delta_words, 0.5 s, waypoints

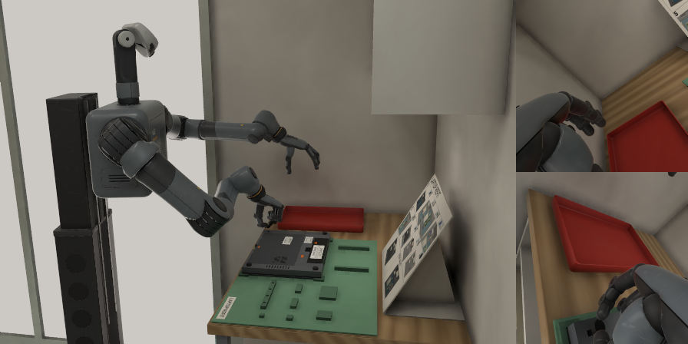R 23 617 1783, 0 100 1, 84 -1 54, 4, tips 17 31 108, 25 57 109, 6 45 64, -13 42 57. L 153 451 1958, 19 98 6, -98 18 3, 85, tips 17 4 124, 28 -97 125, 6 -98 125, -17 -97 121. Base. Camera 666, -1 23 97, 100 3 0

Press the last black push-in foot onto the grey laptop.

R down 13 near 1 cw 1 close 3t501506498i500494497m500500500r500500500 L right 0 open 1t500501500i500499499m500500500r499499500 B500500500
